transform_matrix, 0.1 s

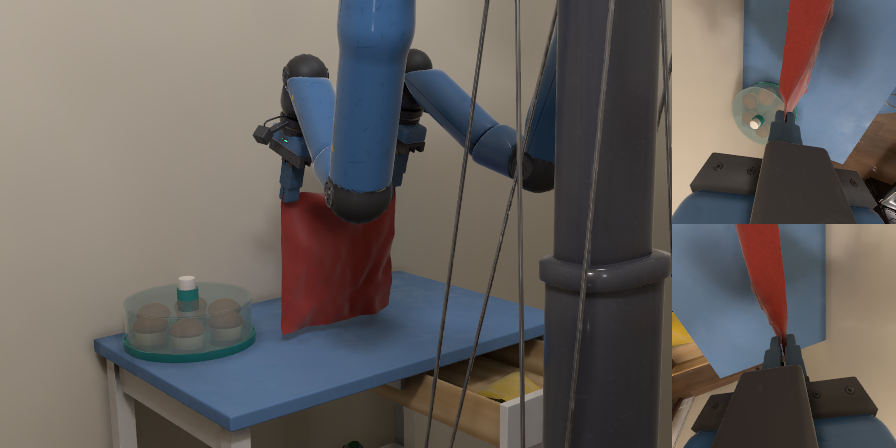R 539 -146 1095, 30 0 -95, 95 5 30, 9. L 525 98 1096, 31 0 -95, -95 -6 -31, 2. Base. Camera -984 1012 1401, 81 -55 -20, -56 -83 -3
right matrix: -0.046 0.953 0.300 0.539 0.999 0.048 0.000 -0.146 -0.015 0.299 -0.954 1.095; gripper: 0.009
left matrix: 0.056 -0.950 0.306 0.525 -0.998 -0.059 -0.002 0.098 0.020 -0.305 -0.952 1.096; gripper: 0.002
base: 0.000 0.000 0.000

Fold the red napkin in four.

right matrix: -0.047 0.960 0.274 0.566 0.999 0.050 -0.004 -0.146 -0.017 0.274 -0.962 1.096; gripper: 0.008
left matrix: 0.056 -0.959 0.280 0.553 -0.998 -0.058 0.000 0.098 0.016 -0.279 -0.960 1.096; gripper: 0.005
